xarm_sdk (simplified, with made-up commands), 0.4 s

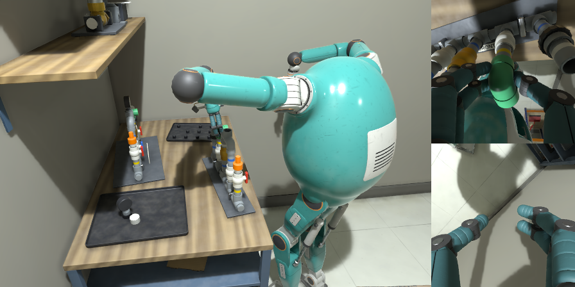R 404 -250 143, 1 1 -100, 95 31 1, 37, tips 0 -28 145, 12 26 146, -12 26 147. L 272 312 203, -20 -15 -97, 77 -64 -6, 21, tips 0 19 144, 12 -22 145, -12 -17 145. Base. Camera -591 939 745, 72 -50 -49, -58 -81 -3
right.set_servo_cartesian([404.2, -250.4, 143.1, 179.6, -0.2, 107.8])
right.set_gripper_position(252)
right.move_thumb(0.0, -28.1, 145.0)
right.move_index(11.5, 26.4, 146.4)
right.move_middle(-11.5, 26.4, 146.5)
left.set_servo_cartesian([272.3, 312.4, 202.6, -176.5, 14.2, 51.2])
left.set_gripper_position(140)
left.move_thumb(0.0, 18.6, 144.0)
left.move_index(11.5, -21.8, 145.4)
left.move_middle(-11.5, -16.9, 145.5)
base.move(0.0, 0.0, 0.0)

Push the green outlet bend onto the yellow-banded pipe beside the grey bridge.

right.set_servo_cartesian([404.7, -249.9, 143.9, 179.5, -0.1, 107.8])
right.set_gripper_position(254)
right.move_thumb(0.0, -28.2, 145.0)
right.move_index(11.5, 26.7, 146.5)
right.move_middle(-11.5, 27.2, 146.6)
left.set_servo_cartesian([271.3, 313.0, 194.6, -175.6, 14.5, 51.5])
left.set_gripper_position(41)
left.move_thumb(0.0, -9.3, 129.9)
left.move_index(11.5, 2.7, 136.3)
left.move_middle(-11.5, 4.2, 136.5)
